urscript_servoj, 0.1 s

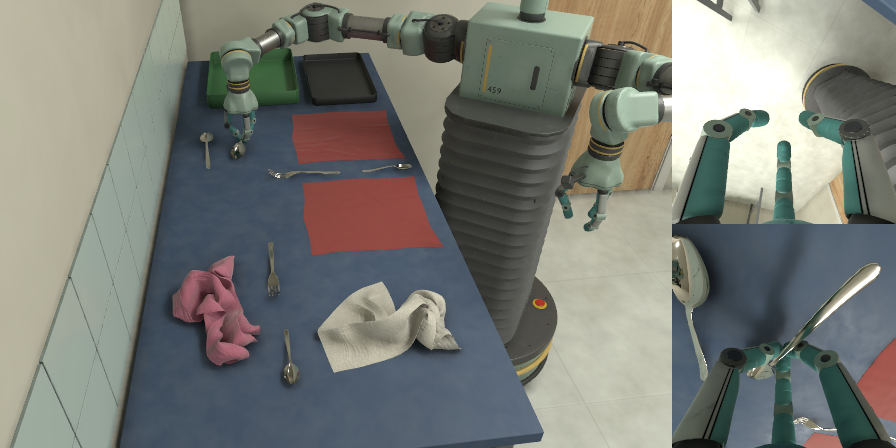R joints 64 90 -72 74 -118 99 20, 331 -687 32, 0 0 -100, -40 92 0, 0, tips 0 -11 146, 7 3 147, -6 2 147. L joints 110 50 -103 112 -111 106 -64, 451 252 150, 0 0 -100, 0 -100 0, 40, tips 0 28 146, 24 -14 147, -24 -14 147. Torso joints 337. Base. Camera 1554 257 874, -70 -37 -61, -47 88 0
servoj([1.1180, 1.5696, -1.2564, 1.2972, -2.0621, 1.7248, 0.3546]) # right
rq_move(255) # right
set_thumb([0.000, -0.011, 0.146]) # right
set_index([0.007, 0.003, 0.147]) # right
set_middle([-0.006, 0.002, 0.147]) # right
servoj([1.9222, 0.8773, -1.8011, 1.9526, -1.9371, 1.8522, -1.1125]) # left
rq_move(184) # left
set_thumb([0.000, 0.028, 0.146]) # left
set_index([0.024, -0.014, 0.147]) # left
set_middle([-0.024, -0.014, 0.147]) # left
set_torso([0.337])
set_base([0.000, 0.000, 0.0000])

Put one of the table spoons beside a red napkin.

servoj([1.1492, 1.5781, -1.2196, 1.3068, -2.1188, 1.8149, 0.3170]) # right
rq_move(241) # right
set_thumb([0.000, 0.005, 0.138]) # right
set_index([-0.013, -0.008, 0.132]) # right
set_middle([0.016, -0.010, 0.131]) # right
rq_move(182) # left
set_thumb([0.000, 0.029, 0.147]) # left
set_base([0.000, 0.000, -0.0001])
